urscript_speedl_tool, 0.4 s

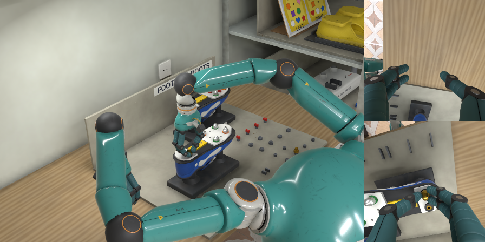R -22 906 1369, 1 100 0, -81 1 -59, 9, tips 0 -14 145, 12 12 146, -12 13 146. L -219 900 1138, 1 100 1, -82 0 58, 62, tips 0 40 145, 12 -39 146, -12 -39 147. Base. Camera 1076, -3 50 86, 100 5 0

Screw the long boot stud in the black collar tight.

speedl(in_tool([-0.003, 0.002, 0.001, -0.04, 0.01, -0.96]), a=5) # right
rq_move(225) # right
set_thumb([0.000, -0.027, 0.008]) # right
set_index([0.000, 0.020, 0.005]) # right
set_middle([0.000, 0.016, 0.004]) # right
speedl(in_tool([0.000, 0.000, 0.000, 0.00, 0.00, 0.00]), a=5) # left
rq_move(128) # left
set_thumb([0.000, 0.000, 0.000]) # left
set_index([0.000, 0.000, 0.000]) # left
set_middle([0.000, 0.000, 0.000]) # left
set_base([0.000, 0.000, 0.000])
